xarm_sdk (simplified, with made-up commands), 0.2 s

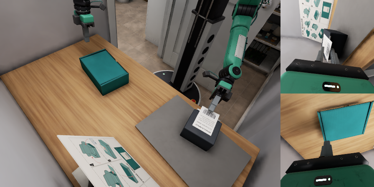R 654 -131 172, 13 14 -98, -4 99 14, 0. L 394 476 93, 91 33 -26, -25 -9 -96, 22. Base. Camera 869 575 642, -40 -47 -78, -81 58 6
right.set_servo_cartesian([653.7, -130.9, 171.9, 171.9, 8.0, -178.8])
right.set_gripper_position(0)
left.set_servo_cartesian([394.3, 475.9, 93.4, -105.2, 0.0, -70.1])
left.set_gripper_position(172)
base.move(0.0, 0.0, 0.0)

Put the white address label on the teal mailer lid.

right.set_servo_cartesian([654.0, -130.9, 171.7, 171.9, 8.0, -178.8])
left.set_servo_cartesian([394.1, 475.3, 93.2, -104.9, 0.1, -70.0])
left.set_gripper_position(12)
